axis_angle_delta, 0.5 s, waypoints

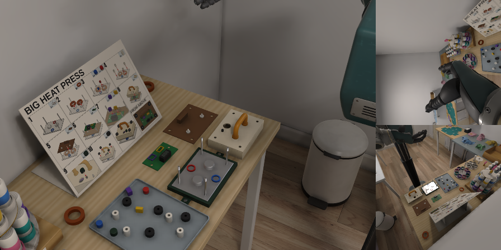R 425 16 629, -31 88 36, 69 46 -55, 96, tips 15 -12 123, 21 106 124, 4 106 125, -13 107 122, -28 104 102. Base. Camera 44 853 1024, 35 -66 -66, -89 -47 -1

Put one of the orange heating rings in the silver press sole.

position: 9.9 -9.6 7.7; rotation: 0.74 0.63 -0.22 64.5; thumb: 0.0 0.0 0.0
